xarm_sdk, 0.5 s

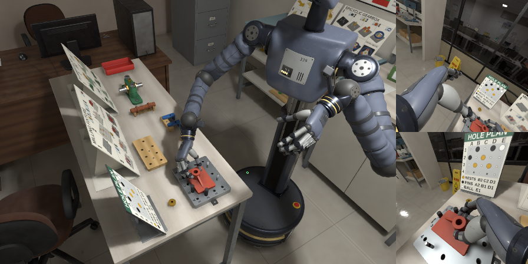R 582 -112 73, 2 69 -73, 100 -4 -1, 38, tips 15 19 125, 24 71 126, 7 71 125, -10 43 56, -22 42 51. L 517 165 436, 46 -69 -56, -84 -55 -1, 96, tips 15 12 123, 21 -106 124, 4 -106 125, -13 -107 122, -28 -104 102. Camera 1145 386 995, -56 -48 -68, -68 74 3
right.set_servo_cartesian([581.9, -112.4, 73.4, -179.3, -43.3, 87.1])
right.set_gripper_position(334)
right.move_thumb(14.7, 18.6, 124.6)
right.move_index(24.0, 71.4, 125.6)
right.move_middle(6.9, 71.2, 124.9)
right.move_ring(-9.8, 43.4, 55.5)
right.move_little(-22.0, 41.7, 51.0)
left.set_servo_cartesian([517.2, 164.8, 436.5, -178.6, -55.8, -58.0])
left.set_gripper_position(850)
left.move_thumb(15.0, 12.0, 123.1)
left.move_index(21.1, -105.6, 124.2)
left.move_middle(4.0, -106.2, 125.3)
left.move_ring(-12.6, -106.9, 121.5)
left.move_little(-28.1, -104.4, 102.2)

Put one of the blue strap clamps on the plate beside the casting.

right.set_servo_cartesian([581.5, -112.8, 72.5, -179.1, -43.4, 86.9])
right.set_gripper_position(503)
right.move_thumb(15.3, 10.3, 123.6)
right.move_index(24.0, 82.4, 124.6)
right.move_middle(6.9, 82.2, 124.9)
right.move_ring(-9.7, 41.5, 64.3)
right.move_little(-21.2, 39.1, 58.2)
left.set_servo_cartesian([517.1, 164.9, 436.5, -178.6, -55.8, -58.0])
